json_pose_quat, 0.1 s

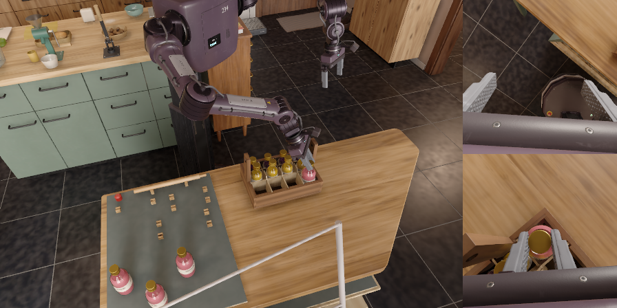R 597 -43 141, 47 16 -87, 33 -95 0, 27. L 473 314 282, 17 -1 -99, -3 -100 0, 110. Base. Camera 947 -859 1070, -48 52 -71, 77 64 -5
{"right": {"position": [0.597, -0.043, 0.141], "rotation": [0.042, -0.952, -0.160, -0.256], "gripper": 0.027}, "left": {"position": [0.473, 0.314, 0.282], "rotation": [0.001, 0.996, -0.017, 0.085], "gripper": 0.110}, "base": [0.000, 0.000, 0.000]}

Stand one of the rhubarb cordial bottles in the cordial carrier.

{"right": {"position": [0.597, -0.044, 0.141], "rotation": [0.042, -0.952, -0.162, -0.256], "gripper": 0.042}, "left": {"position": [0.474, 0.314, 0.282]}}
